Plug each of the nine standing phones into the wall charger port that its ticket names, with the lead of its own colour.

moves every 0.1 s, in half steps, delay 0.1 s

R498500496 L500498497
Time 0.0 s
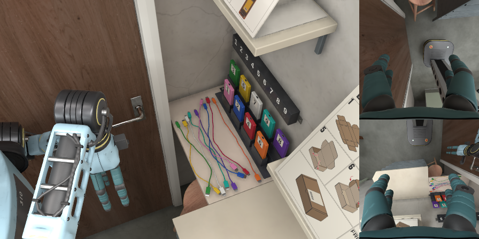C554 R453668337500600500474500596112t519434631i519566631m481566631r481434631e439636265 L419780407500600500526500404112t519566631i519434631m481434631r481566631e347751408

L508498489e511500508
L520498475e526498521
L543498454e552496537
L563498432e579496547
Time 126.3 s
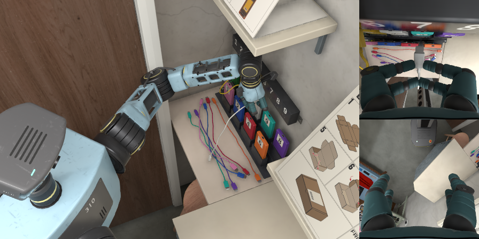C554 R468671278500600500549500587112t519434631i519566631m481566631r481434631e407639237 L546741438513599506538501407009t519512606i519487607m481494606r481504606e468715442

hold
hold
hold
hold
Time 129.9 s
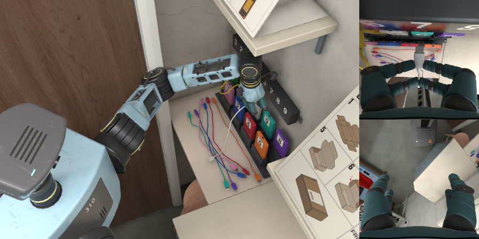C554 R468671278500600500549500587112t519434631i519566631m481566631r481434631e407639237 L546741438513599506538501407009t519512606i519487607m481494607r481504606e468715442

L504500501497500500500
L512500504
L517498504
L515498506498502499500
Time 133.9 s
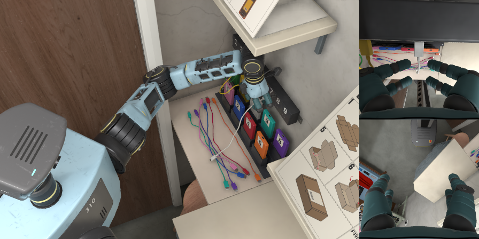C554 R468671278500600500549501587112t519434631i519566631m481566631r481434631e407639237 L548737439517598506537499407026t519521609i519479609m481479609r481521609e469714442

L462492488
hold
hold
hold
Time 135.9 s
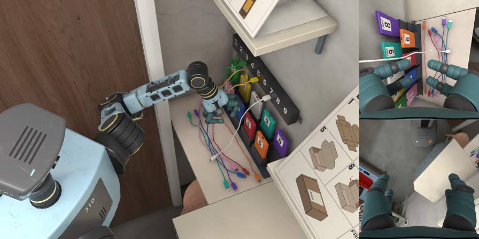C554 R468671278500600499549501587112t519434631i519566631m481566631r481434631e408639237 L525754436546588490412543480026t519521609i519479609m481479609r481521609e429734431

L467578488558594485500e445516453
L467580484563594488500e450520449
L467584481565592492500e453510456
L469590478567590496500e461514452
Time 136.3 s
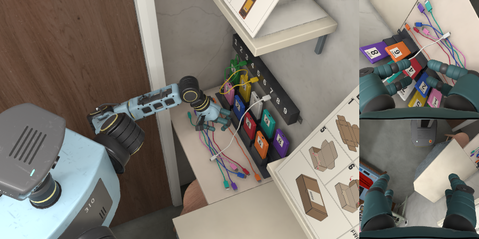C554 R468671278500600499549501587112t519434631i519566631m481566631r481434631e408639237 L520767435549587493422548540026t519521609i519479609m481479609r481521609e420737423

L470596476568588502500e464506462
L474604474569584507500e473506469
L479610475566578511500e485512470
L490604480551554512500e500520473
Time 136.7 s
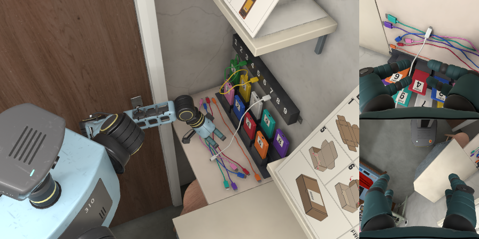C554 R468671278500600500549500587112t519434631i519566631m481566631r481434631e408639237 L515785431548588503460519589026t519521609i519479609m481479609r481521609e413739415

L499592484530528509500
L507570493515510506500
L511550498
L509530501
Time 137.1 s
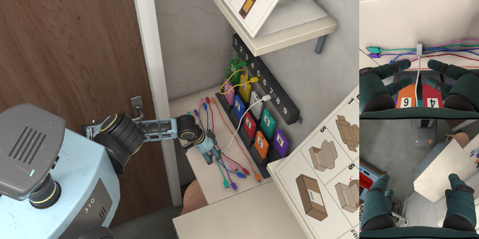C554 R468671278500600500549500587112t519434631i519566631m481566631r481434631e408639237 L515800429545589510476501597026t519521609i519479609m481479609r481521609e416743412

hold
hold
hold
hold
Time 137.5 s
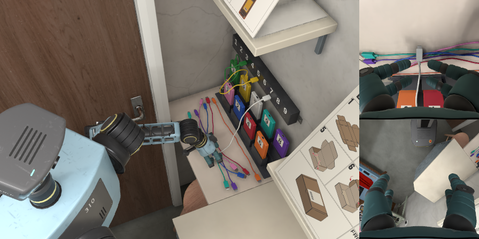C554 R468671278500600500549500587112t519434631i519566631m481566631r481434631e408639237 L516803429544589511476500597026t519521609i519479609m481479609r481521609e417743412

L506508502498500499500
L512518504
L517528504
L517532504i500501500
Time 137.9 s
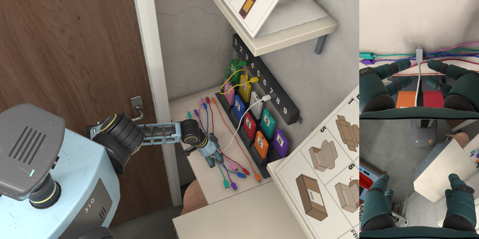C554 R468671278500600500549500587112t519434631i519566631m481566631r481434631e408639237 L518805430545589510476501597026t519521609i519479609m481479609r481521609e419744413

L514530505t500497499i500505498m500505498r500495498
L510522503t500497500i500503500m500502500r500497500
L506512502t500496498i500506497m500506497r500494497
Lt500500501i500500501m500500501r500500501
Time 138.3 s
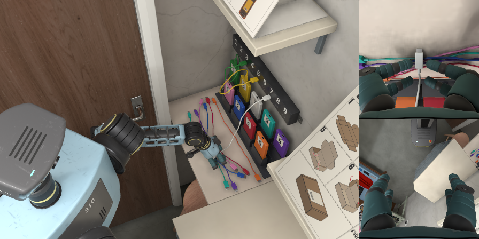C554 R468671278500600500549500587112t519434631i519566631m481566631r481434631e408639237 L520809430545589510476501597020t518519608i519482609m481482608r481518609e421746413

Li500499501r500501501
L498500499t500496501i500504501m500504501r500496501
hold
Lt500495500i500505500m500505500r500495500
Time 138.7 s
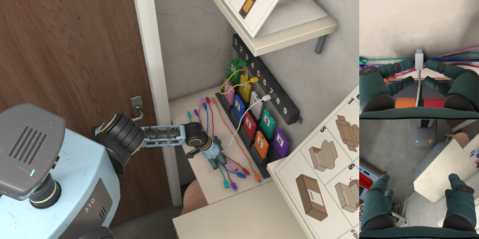C554 R468671278500600500549500587112t519434631i519566631m481566631r481434631e408639237 L520810430545589510476501597016t519516609i519484609m481484609r481516609e422746413

Lt500495500i500505500m500505500r500495500
Lt500501500i500500501m500505500r500495500
Lt500501500i500499500m500505500r500495500
Lm500505500r500495500
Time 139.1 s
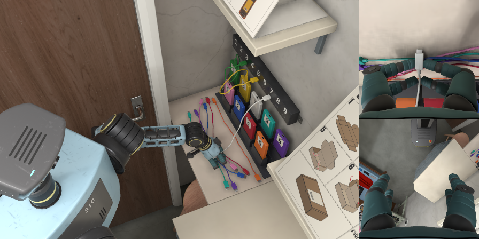C554 R468671278500600500549500587112t519434631i519566631m481566631r481434631e408639237 L520810430545589510476501597011t519514609i519487610m481490609r481510609e422746413

Li500500499m500505500r500495500
Lm500505500r500495500
Lm500505500r500495500
Lm500506499r500494499
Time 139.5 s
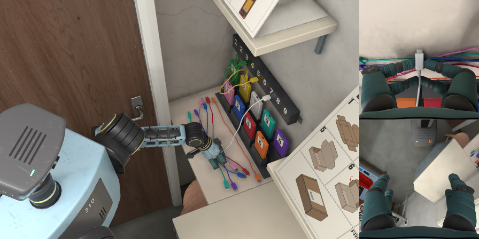C554 R468671278500600500549500587112t519434631i519566631m481566631r481434631e408639237 L520810430545589510476501597012t519514609i519486609m481494610r481506610e422746413

Lt500497498i500504498m500505496r500495496
Lt500492494i500512491m500512488r500488488
Lt500487490i500518485m500518480r500482480
Lt500487490i500518484m500520479r500480479
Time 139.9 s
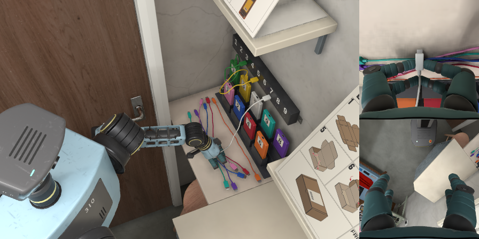C554 R468671278500600500549500587112t519434631i519566631m481566631r481434631e408639237 L520810430545589510476501597007t519512607i519489608m481495609r481505609e422746413

L497496500t500488491m500519481r500481481
L497492500
L497482500
L498472499
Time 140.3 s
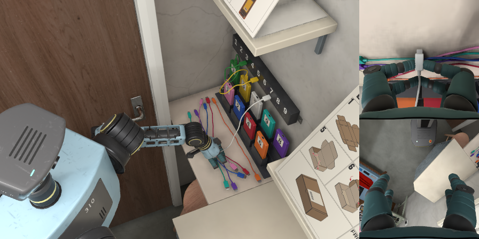C554 R468671278500600500549500587112t519434631i519566631m481566631r481434631e408639237 L520809430545589510476501597006t519511607i519489608m481495609r481505609e421746413

L498460499
L498452499
L497460500e495494504
Le497498500
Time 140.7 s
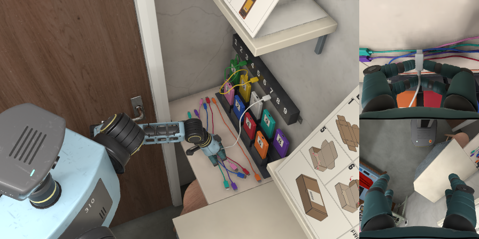C554 R468671278500600500549500587112t519434631i519566631m481566631r481434631e408639237 L520803430545589510476501597006t519511607i519489608m481495609r481505609e421745414

hold
hold
hold
L492490514500500493500
L484478533503500490500
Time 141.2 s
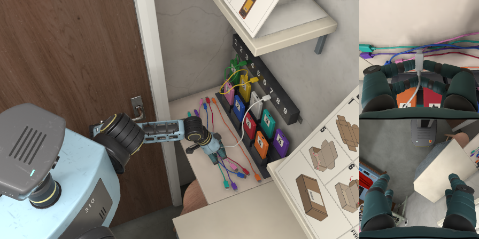C554 R468671278500600500549500587112t519434631i519566631m481566631r481434631e408639237 L520801430545589510476501597006t519511607i519489608m481495609r481505609e420744414

L473456555506500482500
L470434569506500477500
L487408577509502474500e464476496
L510388579511502471500e484488498
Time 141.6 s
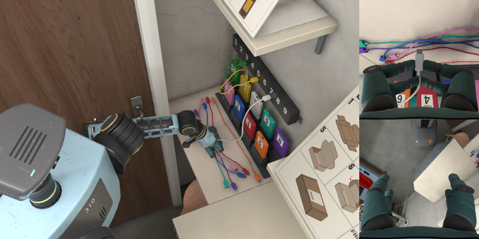C554 R468671278500600500549500587112t519434631i519566631m481566631r481434631e408639237 L518796437552585512476501597006t519511607i519489608m481495609r481505609e415740415

L537378576512504469500e506498509
L555376571513502468500
L573380567513502465500
L586384562512500459500
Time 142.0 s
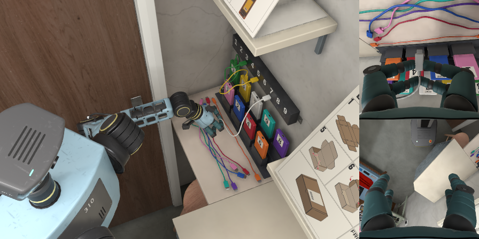C554 R468671278500600500549500587112t519434631i519566631m481566631r481434631e408639237 L522777450565575515478499597006t519511607i519489608m481495609r481505609e414739416

L598392555510496458500
L607400550510494455500
L616412544509492453500
L621426537508490454500e590526515
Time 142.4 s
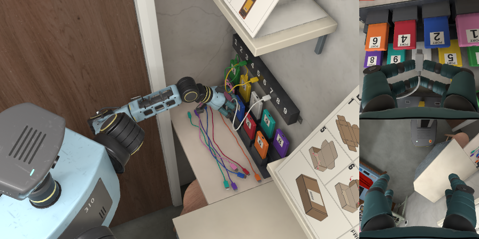C554 R468671278500600500549500587112t519434631i519566631m481566631r481434631e408639237 L537759460579558520477499597006t519511607i519489608m481495609r481505609e423740422

L610452532506492465500
L592480526506494477500
L568502522
L547514514
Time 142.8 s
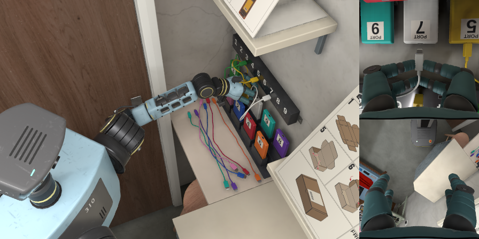C554 R468671278500600500549500587112t519434631i519566631m481566631r481434631e408639237 L556750466588540525473501596006t519511607i519489608m481495609r481505609e437743425

L527512510
hold
hold
hold
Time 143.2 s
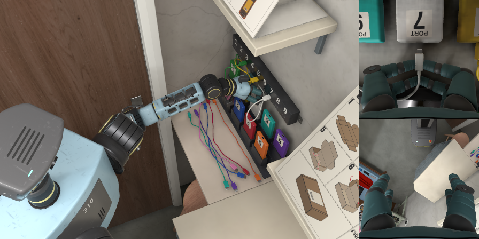C554 R467671278500600500549500587112t519434631i519566631m481566631r481434631e408639237 L561751468589537526472500596006t519511607i519489608m481495609r481505609e442743425

hold
L504508498
L504514498
L504516498
L503516500498500503500
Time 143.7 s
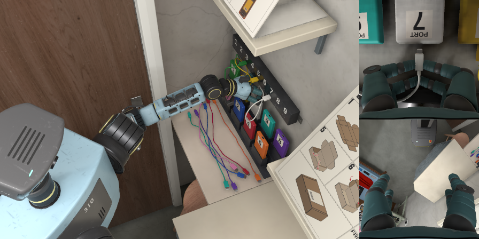C554 R467671278500600500549500587112t519434631i519566631m481566631r481434631e408639237 L561752468589536526472500596006t519511607i519489608m481495609r481505609e442743425

L503514500
L503512500
L503512500
L503512500
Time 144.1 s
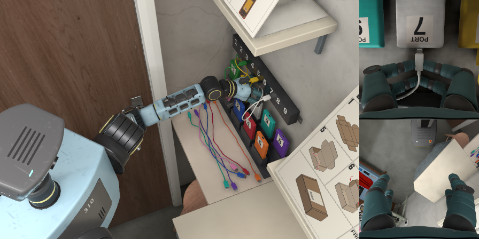C554 R467671278500600500549500587112t519434631i519566631m481566631r481434631e408639237 L561754468589537526472500596006t519511607i519489608m481495609r481505609e442743425

L504514501
L504518501
L506522502
L506524502
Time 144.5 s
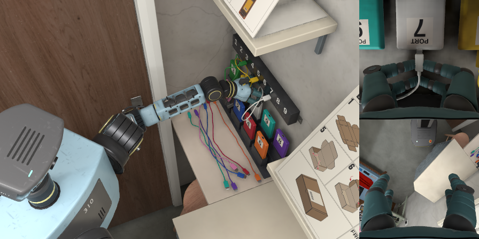C554 R467671278500600500549500587112t519434631i519566631m481566631r481434631e408639237 L561754468589537526472500596006t519511607i519489608m481495609r481505609e442743425

L508528503
L508532503
hold
hold
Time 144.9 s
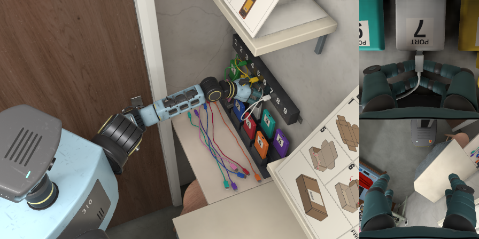C554 R466671277500600500549500587112t519434631i519566631m481566631r481434631e408639237 L562755467589537526472500596006t518511607i519489607m481495609r481505609e443743426

hold
L507530505
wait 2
L505510503
L502494501
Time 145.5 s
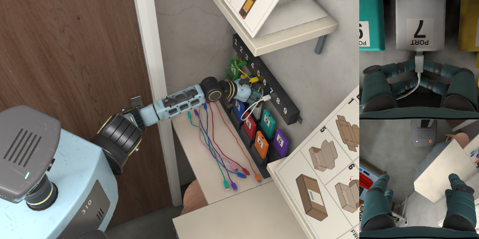C554 R466671277500600500549500587112t519434631i519566631m481566631r481434631e408639237 L562755467589537526472500596006t518511607i519489607m481495609r481505609e443743426

L503490500
hold
L503494500
hold
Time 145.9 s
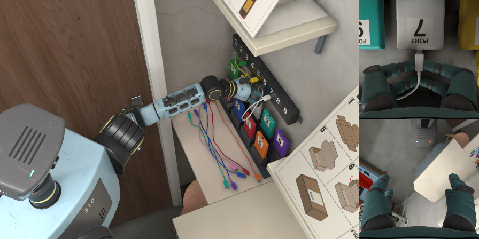C554 R468671278500600500549500587112t519434631i519566631m481566631r481434631e408639237 L561754468589538526472500596006t519511607i519489607m481495609r481504609e442743426

hold
hold
hold
hold
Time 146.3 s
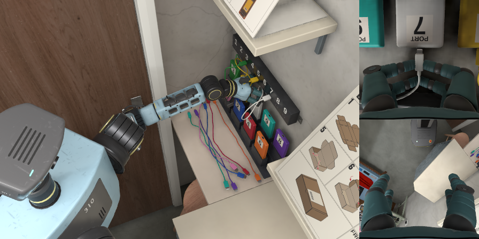C554 R467671278500600500549500587112t519434631i519566631m481566631r481434631e408639237 L561753468589537526472500596006t519511607i519489607m481495609r481505609e442743426

hold
hold
hold
L506500499500502500500
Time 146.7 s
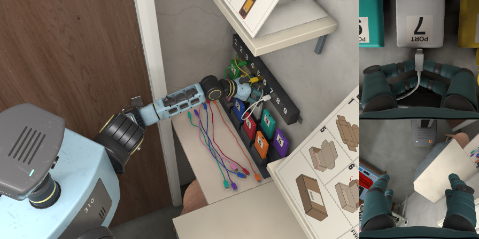C554 R467671278500600500549500587112t519434631i519566631m481566631r481434631e408639237 L561753468589537526472500596006t519511607i519489607m481495609r481505609e442743426

L509500501498502499500
hold
L509500501499502502500
hold
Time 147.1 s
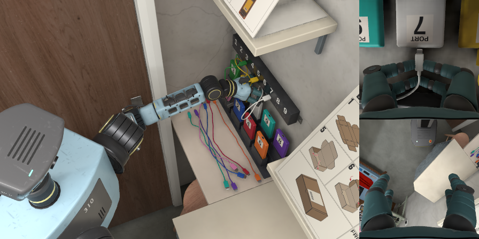C554 R467671278500600500549500587112t519434631i519566631m481566631r481434631e408639237 L562753468590536525472501596006t519511607i519489607m481496609r481504609e442743426

hold
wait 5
L509502501
L509502501497500500500
hold
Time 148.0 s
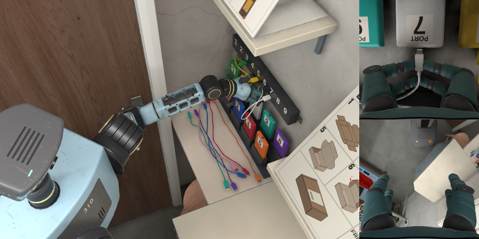C554 R467671278500600500549500587112t519434631i519566631m481566631r481434631e408639237 L562753468590536525473501596006t519511607i519489607m481496609r481504609e442742426

hold
hold
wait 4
L510502503499500504500
hold
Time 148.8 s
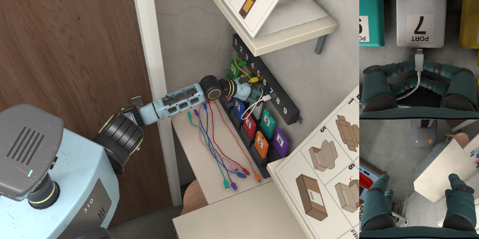C554 R467671278500600500549500587112t519434631i519566631m481566631r481434631e408639237 L562753468590536525473502596006t519511607i519489607m481495609r481504609e442742426

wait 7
L512504501
L513506502
L513508502
L513510502
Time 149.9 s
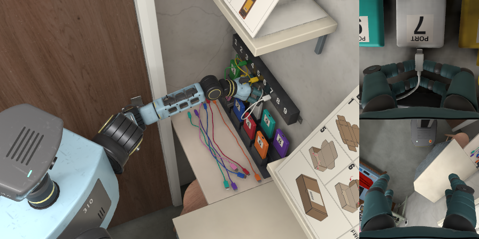C554 R467671278500600500549500587112t519434631i519566631m481566631r481434631e408639237 L562753468590536525473502596006t519511607i519489607m481495608r481504608e442742426

L513512502499500504500
L513516502
L513518502
L515522503
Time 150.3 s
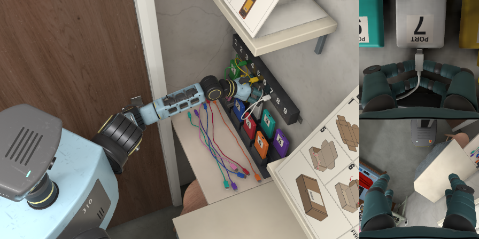C554 R467671278500600500549500587112t519434631i519566631m481566631r481434631e408639237 L562754468590536525473501596006t519511607i519489607m481496608r481504608e443742426

L514524505
L515526506
L515530506
L515532506
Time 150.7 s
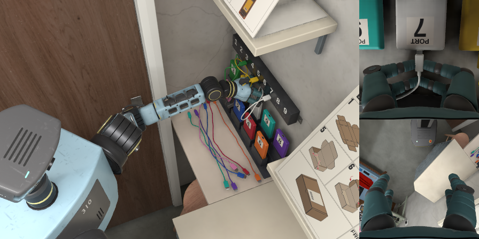C554 R466671277500600500549500587112t519434631i519566631m481566631r481434631e408639237 L562754468590536525473501596006t518511607i519489607m481496608r481504608e443742426

L517532507
hold
hold
L515532506
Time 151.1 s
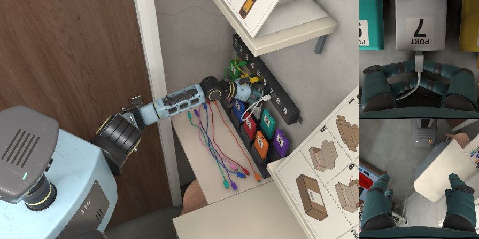C554 R466671277500600500549500587112t519434631i519566631m481566631r481434631e408638237 L562755468590536525473501596006t518511607i519489607m481495608r481504607e443742427

hold
hold
L514512505
L510496503e503506495
L510492503e503506495
